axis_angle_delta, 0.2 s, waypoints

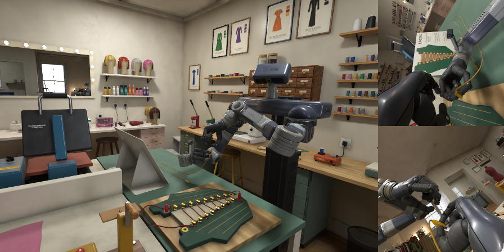R 417 -30 1073, -54 83 13, 76 42 49, 0, tips 17 36 106, 18 56 109, 7 45 62, -10 43 56, -22 41 51. L 439 -28 1112, 43 20 -88, -47 88 -2, 11, tips 17 -28 106, 17 -65 108, 7 -43 74, -10 -41 66, -21 -39 60. Base. Camera 1050 762 1380, -52 -84 -17, -85 53 3

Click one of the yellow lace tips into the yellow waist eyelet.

right position: 0.0 0.0 0.0; thumb: 0.4 2.3 -1.5; index: 0.6 -2.2 -1.7; middle: 0.0 -0.1 0.1; ring: 0.0 0.0 0.0; little: 0.0 0.0 0.0
left position: -1.3 -0.7 -1.4; rotation: 0.79 -0.56 0.24 2.0; gripper: 1.1; thumb: 0.0 0.0 0.0; index: 0.0 0.0 0.0; middle: 0.0 0.0 0.0; little: 0.0 0.0 0.0
base: 0.0 0.0 0.0
